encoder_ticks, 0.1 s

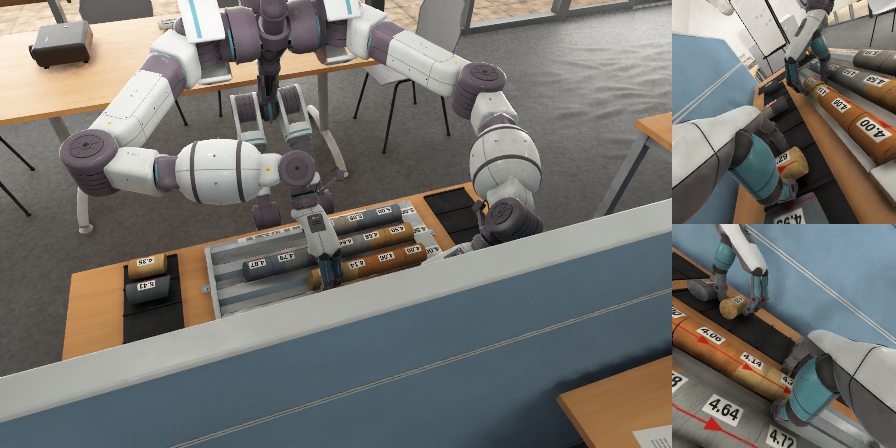R joints 112 39 -89 115 37 -79 80, 756 -51 36, 11 -1 -99, 99 0 11, 41, tips 21 28 153, 30 89 155, 6 90 155. L joints 115 33 -87 58 126 -68 -72, 903 143 38, 1 -12 -99, -4 99 -12, 49, tips 21 -23 153, 30 -93 155, 6 -92 155. Torso joints 340. Base. Camera 1406 -232 873, -67 21 -71, 31 95 -1
3323,2497,1038,3356,2470,1145,2962,41,21,28,153,30,89,155,6,90,155,3360,2422,1060,2711,3483,1278,1228,49,21,-23,153,30,-93,155,6,-92,155,340,0,0,2048

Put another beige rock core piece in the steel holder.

3324,2495,1034,3356,2467,1145,2966,26,24,58,145,29,68,150,6,79,151,3360,2421,1060,2709,3484,1277,1227,49,22,-23,153,30,-93,155,6,-92,155,340,0,0,2048
